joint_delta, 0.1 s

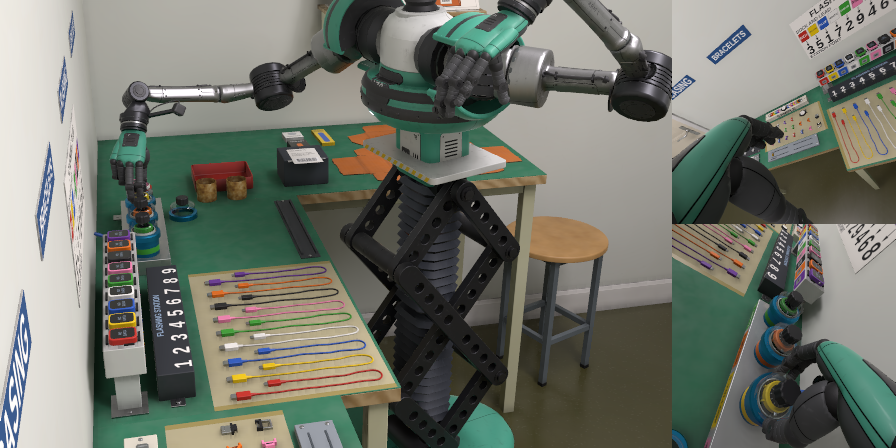R joints 35 45 -19 71 81 -78 -64, 525 -351 903, -1 -1 -100, 48 88 -1, 53, tips 15 13 125, 24 81 125, 7 82 125, -10 40 66, -21 39 59. L joints 97 123 -49 119 111 -92 3, 236 476 1279, 0 0 -100, -100 0 0, 96, tips 15 12 123, 21 -106 124, 4 -106 125, -13 -107 122, -28 -104 102. Torso joints 329. Base. Camera 1032 1515 1634, -44 -81 -39, -88 48 0

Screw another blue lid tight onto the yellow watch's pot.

R391540538643390637824484t502528494i499485498m499484497r500500498l500500498 L500499501500500500501500 B500500500
